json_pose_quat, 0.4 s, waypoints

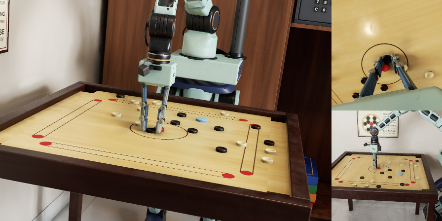R 616 -27 24, 0 0 -100, 0 -100 0, 30. Base. Camera 1981 273 428, -95 -18 -25, -22 97 11
{"arm": {"position": [0.616, -0.027, 0.024], "rotation": [0.002, 1.000, 0.000, 0.002], "gripper": 0.030}, "base": [0.000, 0.000, 0.000]}

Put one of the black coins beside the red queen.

{"arm": {"position": [0.616, -0.028, 0.024], "rotation": [-0.002, 1.000, 0.003, -0.002], "gripper": 0.046}}
